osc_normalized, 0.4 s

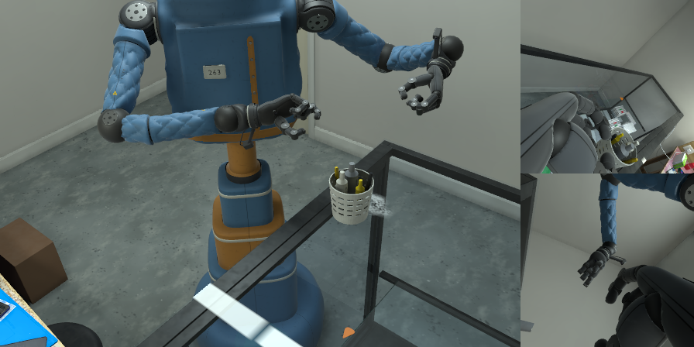R 380 193 1234, 69 72 -9, -66 68 32, 29, tips 17 15 108, 27 78 109, 6 44 74, -13 41 67. L 338 437 1248, 19 -94 -29, -91 -28 30, 6, tips 17 -30 107, 25 -62 109, 6 -44 75, -13 -40 66. Camera 1527 41 1934, -81 1 -59, 6 100 -6

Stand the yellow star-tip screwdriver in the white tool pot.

[-0.028, -0.033, 0.036, 0.000, 0.000, 0.000, 0.40, 0.000, 0.000, 0.000, 0.000, 0.000, 0.000, 0.000, 0.000, 0.000, 0.000, 0.000, 0.000, 0.000, 0.000, 0.000, 0.000, 0.000, 0.000, 0.86, 0.000, 0.000, 0.000, 0.000, 0.000, 0.000, 0.000, 0.000, 0.000, 0.000, 0.000, 0.000]
